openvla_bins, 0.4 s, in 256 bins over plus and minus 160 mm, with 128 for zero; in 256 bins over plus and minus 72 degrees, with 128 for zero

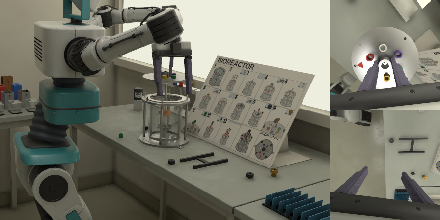R 32 -63 1615, 7 100 1, 91 -6 42, 98. L 1 -165 2137, -4 97 24, 100 4 1, 36. Base. Camera 607, 4 -97 -24

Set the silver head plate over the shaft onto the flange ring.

128 128 128 128 128 128 196 153 117 58 129 92 120 51 128 128 128
